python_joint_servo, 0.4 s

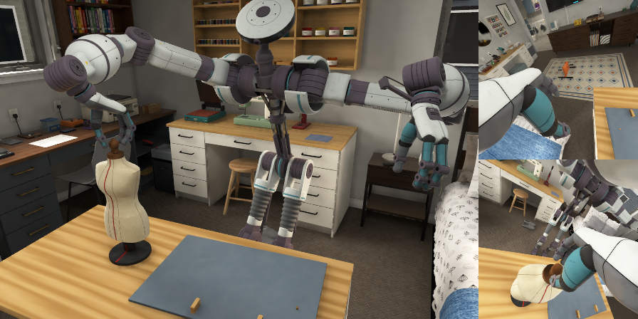R joints 131 19 -124 59 -33 109 43, 756 -141 432, 1 -1 -100, -99 17 -1, 37, tips 21 29 153, 34 87 155, 9 87 154. L joints 135 107 -98 114 69 -77 54, 503 688 430, 17 -17 -97, -73 -69 -1, 76, tips 21 -10 154, 30 -106 155, 6 -106 155. Torso joints 514. Camera 1344 821 754, -74 -57 -35, -60 80 -2
right.servo_j([2.292, 0.323, -2.171, 1.024, -0.584, 1.895, 0.743])
right.gripper.move(0.037)
right.move_thumb(0.021, 0.029, 0.153)
right.move_index(0.034, 0.087, 0.155)
right.move_middle(0.009, 0.087, 0.154)
left.servo_j([2.364, 1.871, -1.708, 1.991, 1.205, -1.336, 0.946])
left.gripper.move(0.076)
left.move_thumb(0.021, -0.010, 0.154)
left.move_index(0.030, -0.106, 0.155)
left.move_middle(0.006, -0.106, 0.155)
torso.move(0.514)

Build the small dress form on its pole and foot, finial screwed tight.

right.servo_j([2.328, 0.272, -2.155, 1.120, -0.902, 2.009, 0.156])
left.servo_j([2.370, 1.873, -1.698, 1.993, 1.209, -1.342, 0.944])
torso.move(0.511)
